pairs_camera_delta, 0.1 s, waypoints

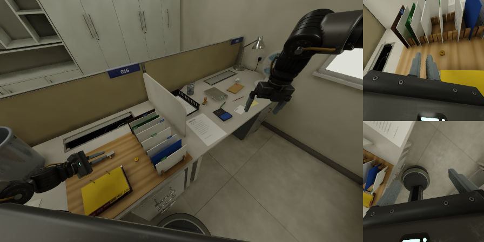R 347 -48 528, 0 69 72, 99 9 -9, 110. L -416 181 642, 52 -21 83, 53 84 -12, 13. Base. Camera 776, 0 -69 -72

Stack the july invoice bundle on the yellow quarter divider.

R: position x=+0 y=+0 z=+0 | L: position x=+7 y=-22 z=+17 rotation rx=-3.5 ry=+1.5 rz=-1.5 | base forward=+0 left=+0 turn_left=+0.0
